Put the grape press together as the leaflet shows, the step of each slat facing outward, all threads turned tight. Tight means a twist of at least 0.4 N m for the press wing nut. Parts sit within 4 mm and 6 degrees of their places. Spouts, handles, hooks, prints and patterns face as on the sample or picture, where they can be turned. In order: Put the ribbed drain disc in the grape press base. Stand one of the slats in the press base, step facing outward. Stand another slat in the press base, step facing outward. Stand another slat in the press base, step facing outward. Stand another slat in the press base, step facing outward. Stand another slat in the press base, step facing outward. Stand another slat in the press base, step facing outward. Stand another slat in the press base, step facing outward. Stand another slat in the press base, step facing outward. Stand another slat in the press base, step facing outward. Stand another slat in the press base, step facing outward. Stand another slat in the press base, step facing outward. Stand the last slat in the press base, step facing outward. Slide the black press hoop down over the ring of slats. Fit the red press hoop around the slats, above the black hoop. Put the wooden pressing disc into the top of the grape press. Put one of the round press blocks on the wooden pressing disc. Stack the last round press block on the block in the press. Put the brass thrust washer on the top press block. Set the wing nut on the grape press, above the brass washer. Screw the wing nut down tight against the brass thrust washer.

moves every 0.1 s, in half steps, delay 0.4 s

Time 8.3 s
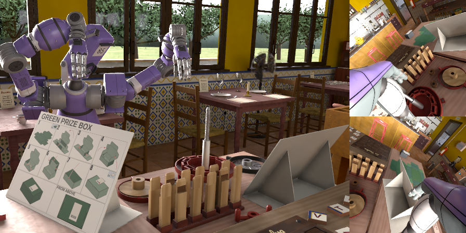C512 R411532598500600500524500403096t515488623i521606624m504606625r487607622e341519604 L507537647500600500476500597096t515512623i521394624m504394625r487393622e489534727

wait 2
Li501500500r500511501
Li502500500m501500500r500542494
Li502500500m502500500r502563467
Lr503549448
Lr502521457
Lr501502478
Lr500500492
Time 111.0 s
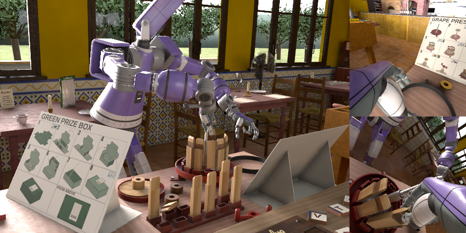C512 R540588598534594503493500600002t514539624i526555625m504557624r490534565e457532575 L596615681494582443401500511068t515495625i524412625m506412625r490459565e549541772

R500500500500502500500
R500500500
hold
hold
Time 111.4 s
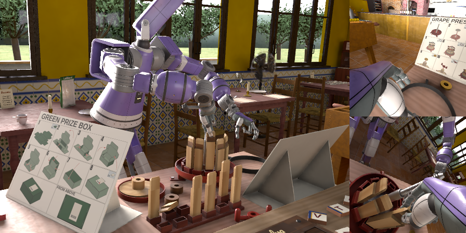C512 R539590598532595502499499600002t514539624i526555625m504557624r490534565e456533574 L596615681494582443401500511068t515495625i524412625m506412625r490459565e549541772

R498502500
R498506500
R500510500
R500514500
R500520500
R500526500
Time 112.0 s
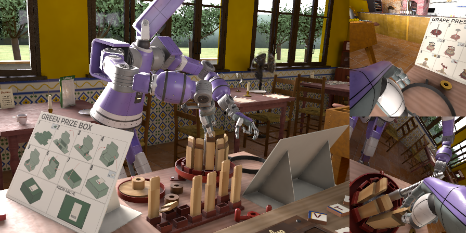C512 R539590597532595501500499600002t514539624i526555625m504557624r490534565e456533574 L596615681494582443401500511068t515495625i524412625m506412625r490459565e549541772

R500528500
R500528500
R500516500
R500506500
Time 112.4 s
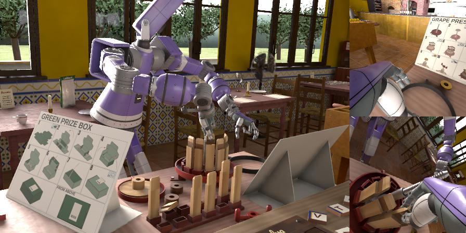C512 R539593598532595501500499600002t514539624i526555625m504557624r490534565e456535575 L596615681494582443401500511068t515495625i524412625m506412625r490459565e549541772

hold
hold
Rt505532484i495485493m501486492
R500498500t501512496i498495498m500495498
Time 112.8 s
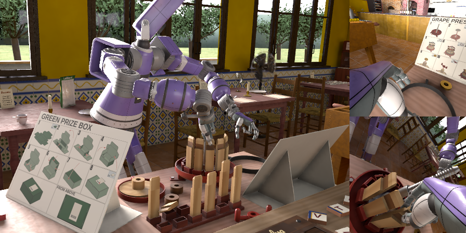C512 R539598598532595501500498600002t514539624i526555625m504557624r490534565e456537575 L596615681494582443401500511068t515495625i524412625m506412625r490459565e549541772

Rt500499500i500501500m499500500
R500494500t500499500i500501500m499501500
R500482500t500499500i500502500m500502500
R499468496500502500500t500499500i500502500m500502500e495478495
R497458482500514500500t500494500i500506500m500506500r500501500
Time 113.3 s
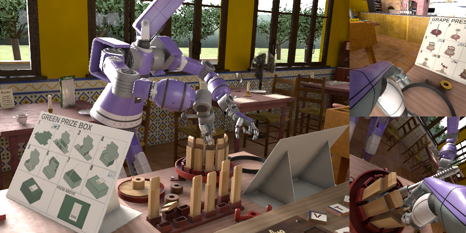C512 R539598598532595501500499600004t514538624i525556625m505557625r490534565e456537575 L596615681494582443401500511068t515495625i524412625m506412625r490459565e549541772

R495458464500526500500t501488499i499511500m500511500r500504501
R493476449500538500500t501490500m501510501r500505501
R491494437500548500500i499506500m502505500r500504501
R490502431500552500500i499502500m501500500r500503500
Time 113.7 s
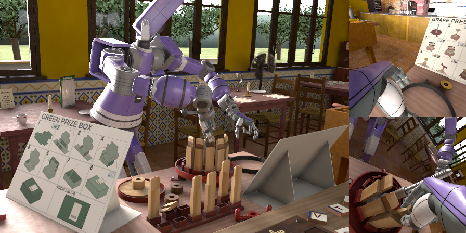C512 R539593597532595501502499600009t514535625i526558625m504560625r490534565e456535575 L596615681494582443401500511068t515495625i524412625m506412625r490459565e549541772

R490504433498552500500m501499500e458486492
R488506433498552500500e460484492
R486504433498552500500e463486493
R481506436500552500500e463490495
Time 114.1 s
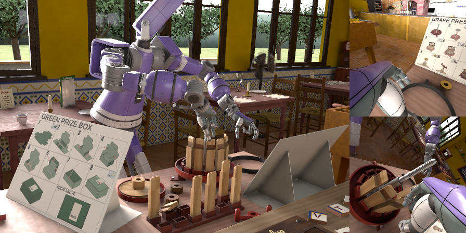C512 R537589585531595491532499595030t515524625i524569625m506570625r490539566e448532572 L596615681494582443401500511068t515495625i524412625m506412625r490459565e549541772

R479500438500550498500e463484497
R473506439498552500500
R472506443498552500500
R466506444500552500500
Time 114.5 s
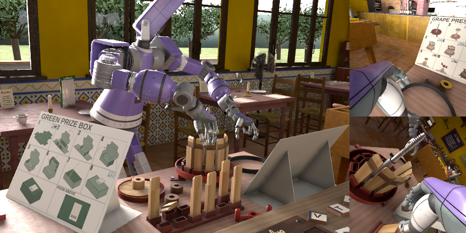C512 R534590570524595479566500575030t515524625i524569625m506569625r490540566e439529570 L596615681494582443401500511068t515495625i524412625m506412625r490459565e549542772

R460506447500552500500
R456506448498552500500
R454506450498552500500
R453506452500552500500
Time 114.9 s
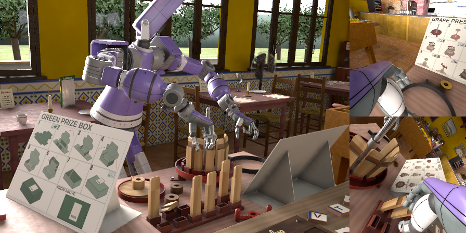C512 R528591556514595471590500544030t515524625i524569625m506569625r490540566e431526570 L596615681494582443401500511068t515495625i524412625m506412625r490459565e549541772

R451508453500554500500
R448508451498554500500
R450506451498552500500
R450506451500552500500e488498502
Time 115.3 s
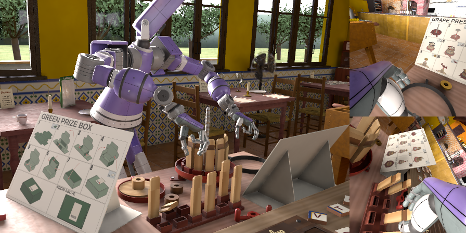C512 R518593545502594467600500507030t515524625i524569625m506569625r490540566e424524570 L596615681494582443401500511068t515495625i524412625m506412625r490459565e549541772

R451506453500552500500
R448506451498552500500
R448508451498552502500
R450508451498550500500
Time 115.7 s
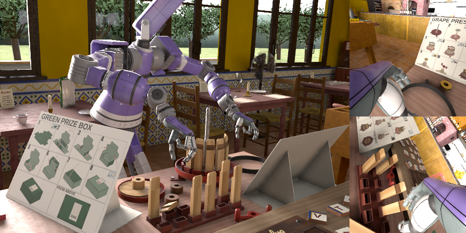C512 R506594535489594468595500468030t515524625i524569625m506569625r490540566e418526571 L596615681494582443401500511068t515495625i524412625m506412625r490459565e549541772

R455506454498546500500
R465506467500536500500
R479502479500524500500
R488502490498512502500
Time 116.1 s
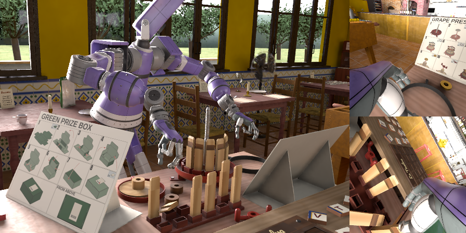C512 R494596524477594475576500435030t515524625i524569625m506569625r490540566e417526571 L596615681494582443401500511068t515495625i524412625m506412625r490459565e549541772

hold
R500500500500500500500
hold
R500502500t500504500i500497500m500497500
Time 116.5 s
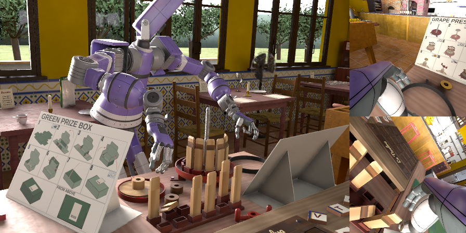C512 R487597518472594480558500418030t515524625i524569625m506569625r490540566e418527571 L596615681494582443401500511068t515495625i524412625m506412625r490459565e549541772

R500512500t500506500i500495500m500495500
R500524500500498500500t500506500i500495500m500495500
R502534500t500505500i500495500m500495500
R500540500500498500500t500505500i500495500m500495500e512506498
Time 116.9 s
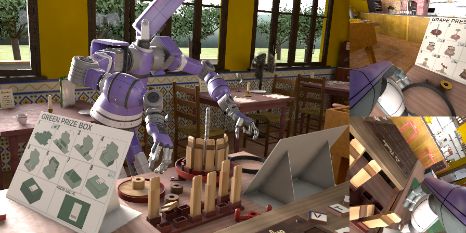C512 R487597518472594480557500418030t515524625i524569625m506569625r490540566e419527571 L596615681494582443401500511068t515495625i524412625m506412625r490459565e549541772

R500536500t500505500i500495500m500495500
R500526500500498500500t500505500i500494500m500495500
R500516500t500506500i500494500m500495500
Rt500506500i500494500m500495500
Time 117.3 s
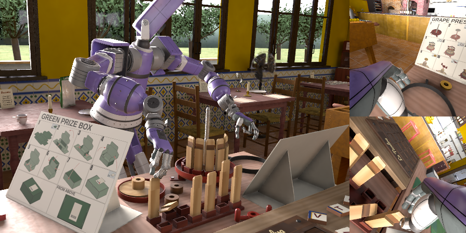C512 R487602518472594480558500419016t515531625i524563626m506563625r490540566e420529571 L596615681494582443401500511068t515495625i524412625m506412625r490459565e549541772

Rt501508497i499496498m500497498
Rt503524489i497489495m499490494r500500498
Rt505538479i496482491m498483490r500500497
Rt506540476i495479490m498481489
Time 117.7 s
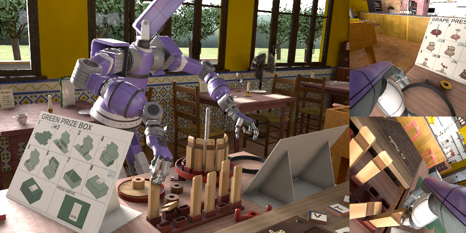C512 R487607518472594480559500419006t515536625i524557626m506557626r490540566e421530571 L596615681494582443401500511068t515495625i524412625m506412625r490459565e549541772

Rt506540477m497480489r500500497
Rm495481489r500500497
Rr500495500
hold
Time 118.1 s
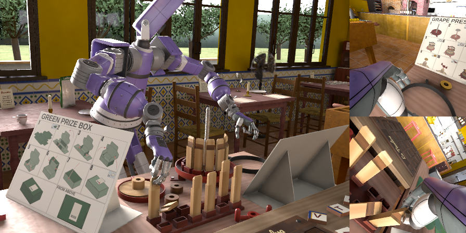C512 R487607518472594480559500419002t516538624i528555625m510556625r490540563e421530571 L596615681494582443401500511068t515495625i524412625m506412625r490459565e549541772

Rr500496502
hold
hold
hold
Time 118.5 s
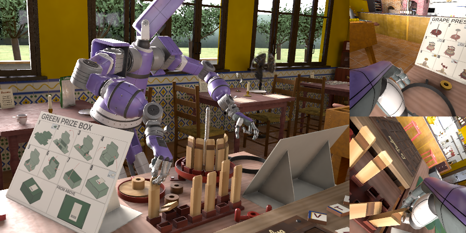C512 R487607518472594480559500419002t515538624i526555625m506556625r491537562e421530571 L596615681494582443401500511068t515495625i524412625m506412625r490459565e549541772

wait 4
R500484500
R500464502
R500436502
R501416506
R505424532
R509440561500502500500
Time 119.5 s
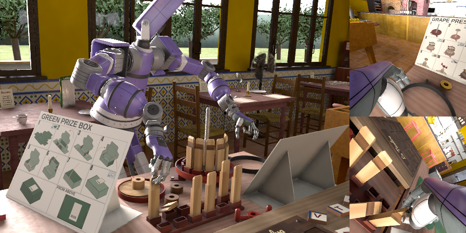C512 R487606518472594480559500419002t515538624i526555625m506556625r491535563e421529571 L596615681494582443401500511068t515495625i524412625m506412625r490459565e549541772

R511468587
R513488601e498492500
R513500605e512496498
R516502609e516496496
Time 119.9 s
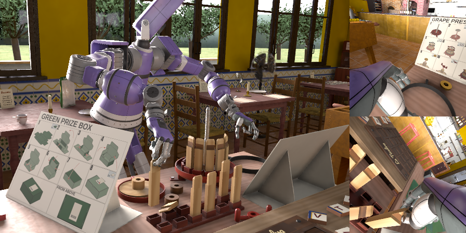C512 R488591521472594480559500419002t515538624i526554625m506556625r491535563e416525571 L596615681494582443401500511068t515495625i524412625m506412625r490459565e549541772

R514502609
R514502609
R515502607
R517502607502502502500
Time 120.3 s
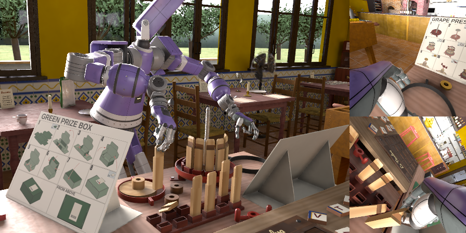C512 R490586541472594479558499419002t515538624i526554625m506556625r491535563e415524572 L596615681494582443401500511068t515495625i524412625m506412625r490459565e549541772

R521500606
R525500605e589506501
R529500603e600506508
R535500602e611500516
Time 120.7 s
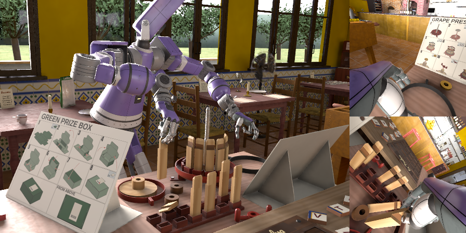C512 R493587565472594479558499419002t514538624i526554625m506556625r491535563e422524570 L596615681494582443401500511068t515495625i524412625m506412625r490459565e549541772

R541502601e625482528
R547500598e631462542
R552500596500502500500e629454556
R556498595e623448571
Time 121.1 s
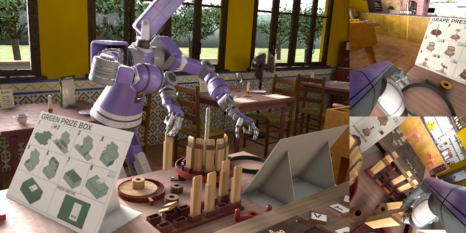C512 R499586587472594480558500418002t514538624i526554625m506556625r491535563e440526570 L596615681494582443401500511068t515495625i524412625m506412625r490459565e549541772

R558498591e611446581
R560500590e600446591
R557500587e581462587
R554498583e566488579
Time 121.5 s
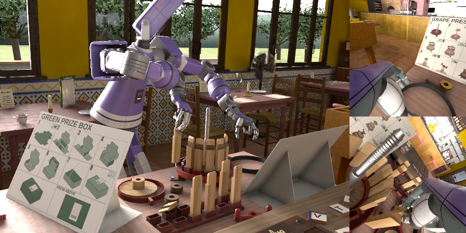C512 R509587609472594480557500418002t514538624i526554625m506556625r491535563e468520579 L596615681494582443401500511068t515495625i524412625m506412625r490459565e549541772

R537508557e542510553
R521514531
R508510513502500500500
hold
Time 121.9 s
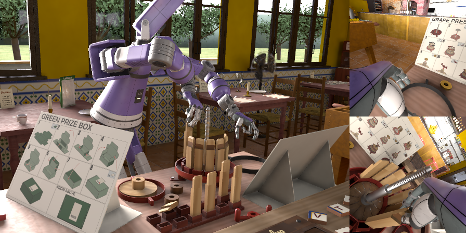C512 R522586628472594480557500418002t514538624i526554625m506556625r491535563e490509598 L596615681494582443401500511068t515495625i524412625m506412625r490459565e549541772

R500500500
hold
hold
R500502498500502500500
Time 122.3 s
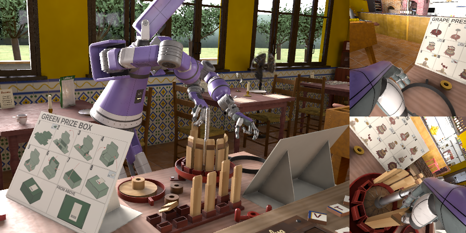C512 R527588637471594480557500418002t514538624i526554625m506556625r491535563e497511605 L596615681494582443401500511068t515495625i524412625m506412625r490459565e549541772

R500502500498506498500
R500504500498508498500
R500506500496510499500
R500506500496508499500
R500504502498506498500
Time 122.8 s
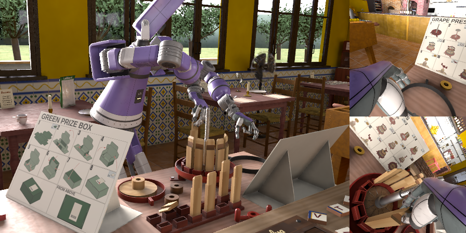C512 R527589637471594481556500417002t514538624i526554625m506556625r491535563e497512605 L596615681494582443401500511068t515495625i524412625m506412625r490459565e549541772

R500502500
hold
hold
R498502500
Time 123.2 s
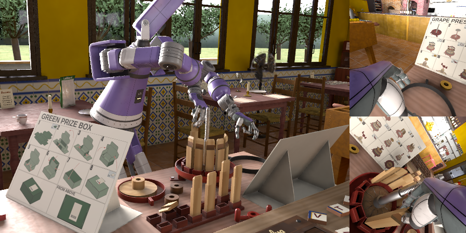C512 R527590637471594480551497414002t514538624i526554625m506556625r491535563e498513607 L596615681494582443401500511068t515495625i524412625m506412625r490459565e549541772

R498506502
R500510502
R500514500
R500520500
R500526500
